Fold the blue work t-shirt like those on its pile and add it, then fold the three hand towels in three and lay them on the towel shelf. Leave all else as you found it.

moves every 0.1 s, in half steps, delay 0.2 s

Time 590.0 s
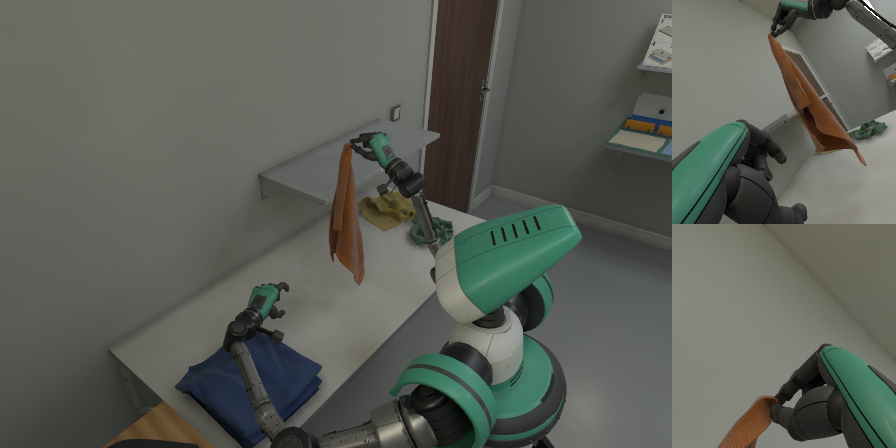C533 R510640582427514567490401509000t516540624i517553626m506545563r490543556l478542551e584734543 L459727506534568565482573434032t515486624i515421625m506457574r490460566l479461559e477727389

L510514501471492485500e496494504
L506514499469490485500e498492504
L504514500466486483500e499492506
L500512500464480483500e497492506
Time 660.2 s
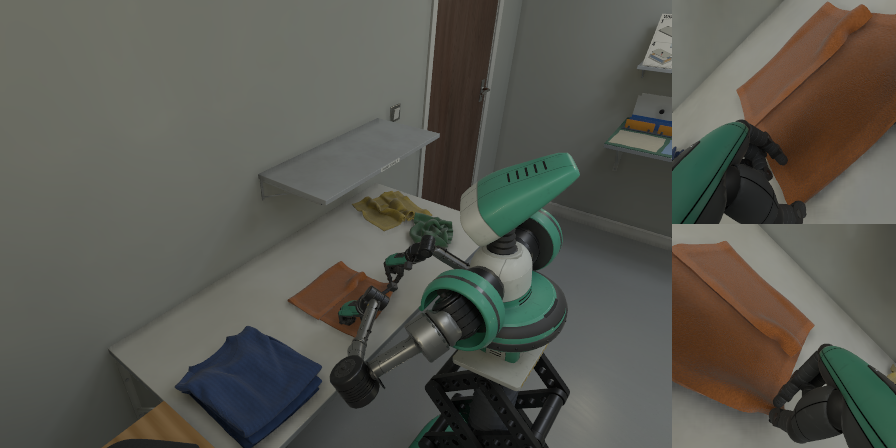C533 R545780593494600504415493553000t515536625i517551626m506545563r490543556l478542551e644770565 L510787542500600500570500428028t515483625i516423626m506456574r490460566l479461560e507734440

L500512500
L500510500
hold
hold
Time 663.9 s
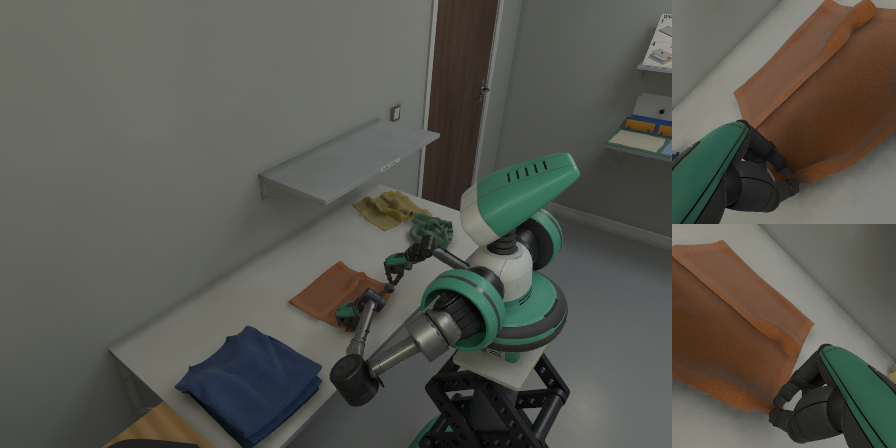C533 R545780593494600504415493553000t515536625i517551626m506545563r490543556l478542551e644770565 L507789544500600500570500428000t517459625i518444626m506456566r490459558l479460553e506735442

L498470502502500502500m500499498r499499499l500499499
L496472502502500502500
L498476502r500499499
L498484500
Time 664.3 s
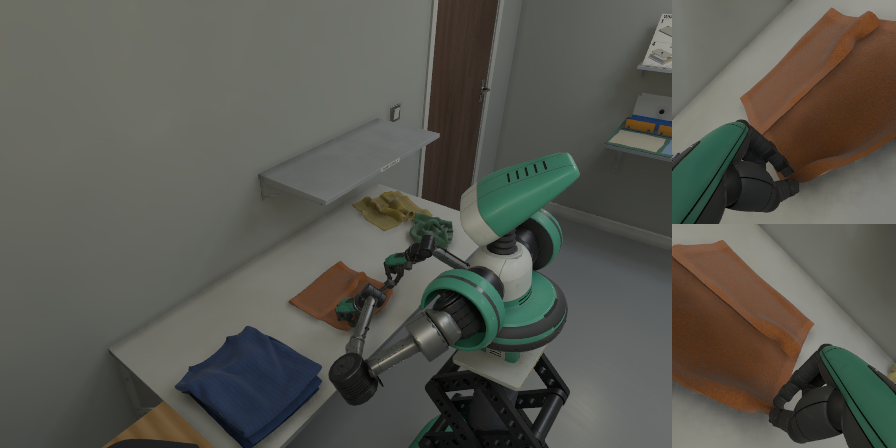C533 R545780593494600504415493553000t515536625i517551626m506545563r490543556l478542551e644770565 L507784545499600501570502428000t517459625i518444626m506455563r490458557l478459551e506733442

Lr500499499
L500498500500500502500
hold
hold
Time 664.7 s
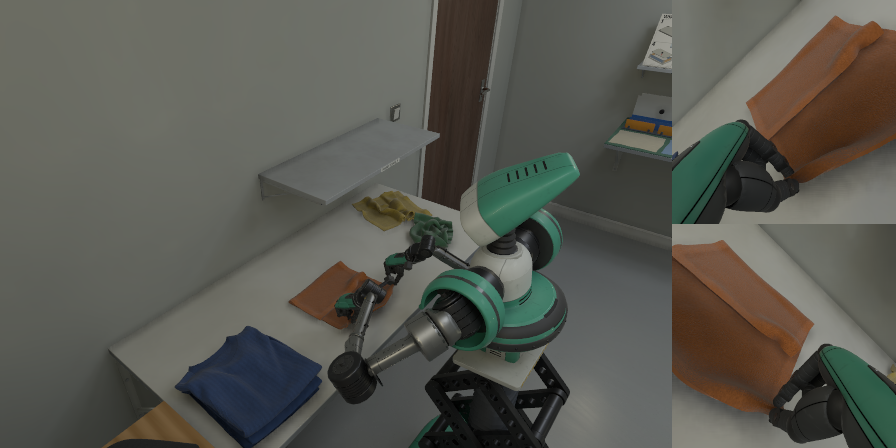C533 R545780593494600504415493553000t515536625i517551626m506545563r490543556l478542551e644770565 L506781545498600502570502428000t517459625i518444626m506455562r490458556l478458551e505732442

hold
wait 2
R496492502 L496492502
R493486507500500498500 L494482505500500498500
R489480509498500498500 L491476507
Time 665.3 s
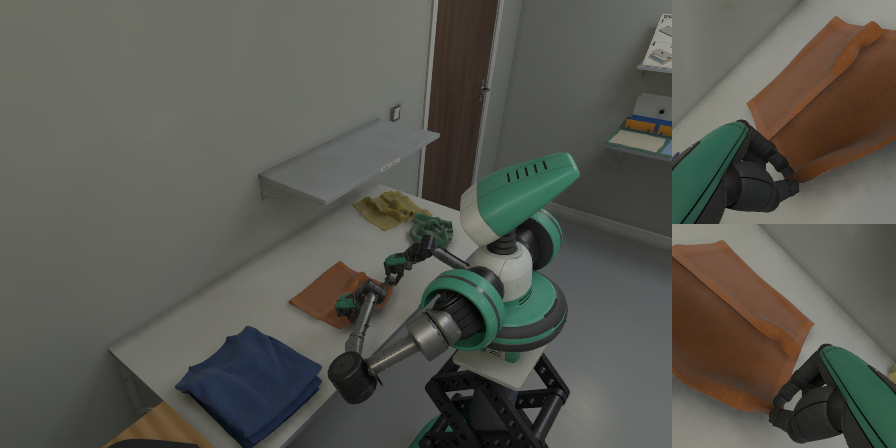C533 R545780593494600504415493553000t515536625i517551626m506545563r490543556l478542551e644770565 L506781545498600502570503428000t517459625i518444626m506455562r490457556l478458551e505733442

R487478511498500496500 L487474509498498498500
R485476511498500496500 L485472511
R481474514498500496500 L485470511
R479472516498500496500 L481468514498500498500
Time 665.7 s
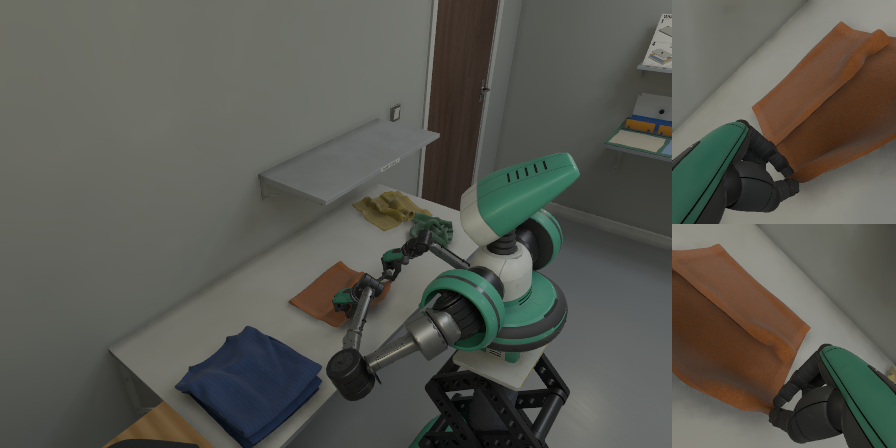C533 R543776595497600503415496553000t515536625i517551626m506545563r490543556l478542551e640770567 L504776546499600501570502429000t517459625i518444626m506455562r490457556l478458551e504731444

R478472518498500496500 L479468516
R476474518496500496500 L476470518498498498500
R472476521498500496500 L474472518498498498500
R468474525498500496500 L470472521498500496500e490484525
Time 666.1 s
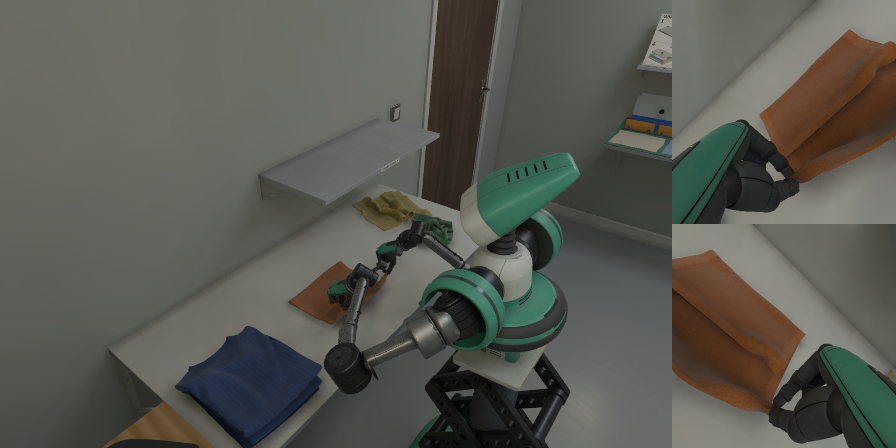C533 R539770598499600501415499553000t515536625i517551626m506545563r490543556l478542551e631768571 L500770549500600500571500429000t517459625i518444626m506455562r490457556l478458551e503730447

R466472527498500496500e459472538 L466472523498500496500
R464472529498500496500e462464550 L462474527496500496500
R463476531498500496500e462466542 L460476530496500496500
R461480532496500496500e456468528 L459480532
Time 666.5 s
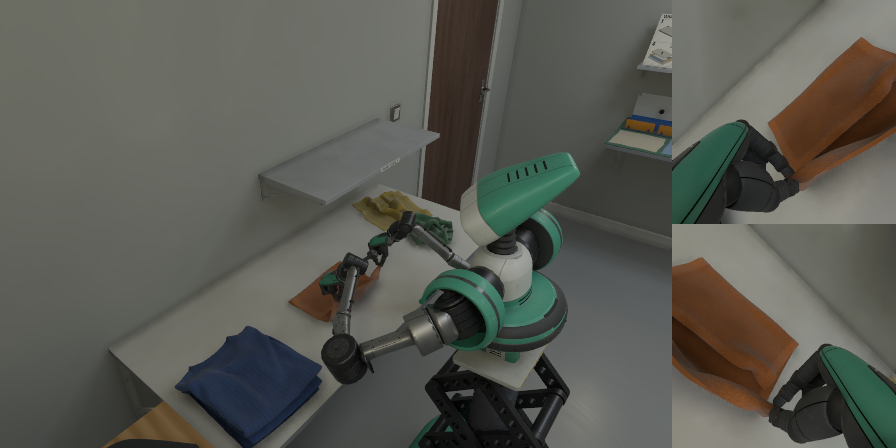C533 R532765603502600499415503553000t515535625i517551625m506545563r490543556l478542551e622764576 L494764554502600498571497430000t517459625i518444626m506455562r490457556l478458551e501727452

R458486530498500496500e462464529 L458484530498500498500
R460494530498500496500e471464533 L460494528496500496500
R463504531498500496500e474468524 L460504528496498496500
R465516531498500496500 L462516529498498496500
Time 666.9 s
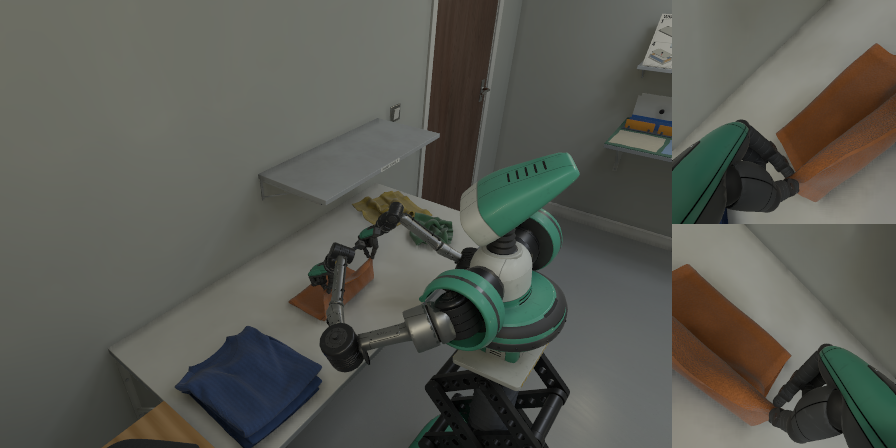C533 R524761609506600497415507553000t515535625i517551625m506545563r490543556l478542551e614756584 L485760560505600495571493430000t517459625i518444626m506455562r490457556l478458551e500726459

R464522529498500496500 L462522529498498498500
R464530527498500496500e479478510 L462530525498498498500
R466532527498500498500e483474518 L464534525498498498500
R468534527498500498500e483474516 L466536525498500496500
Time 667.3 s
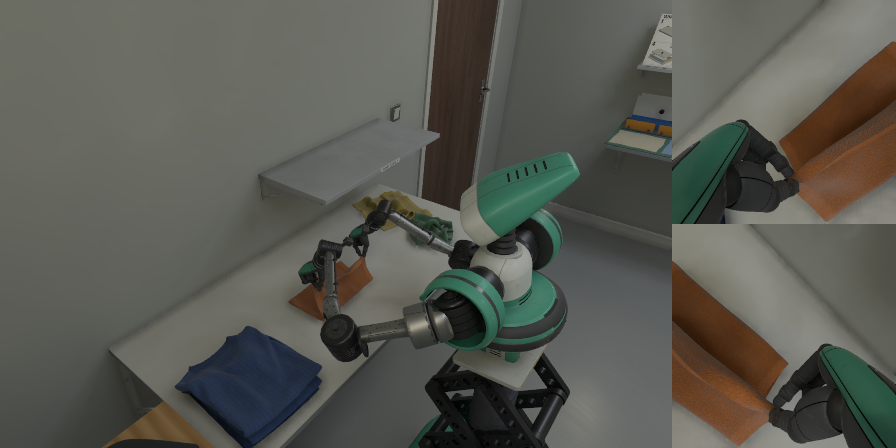C533 R516765616510599494416511552000t515535625i517551625m506545563r490543556l478542551e608750588 L477764566508599492571489431000t517459625i518444626m506455562r490457556l478458551e500725467

R470534525498500498500e481474512 L470534525498500496500
R472532523498500496500e479472512 L472532523498500498500
R474528522e476474506 L472530521496498498500
R476528520498500496500e474478498 L474530518
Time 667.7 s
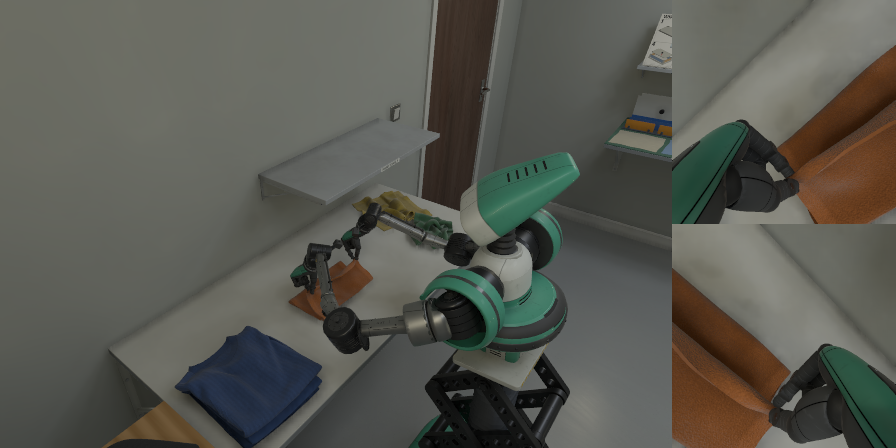C533 R509772621512599492416514552000t515535625i517551625m506545563r490543556l478542551e604745591 L471771571511599490571485431000t517459625i518444626m506455562r490457556l478458551e501726475

R478526518e471478495 L477528516498500498500
R479526516498500496500 L479528514498500496500
R481524514 L481524516
R483524512500500498500 L483524514498500498500
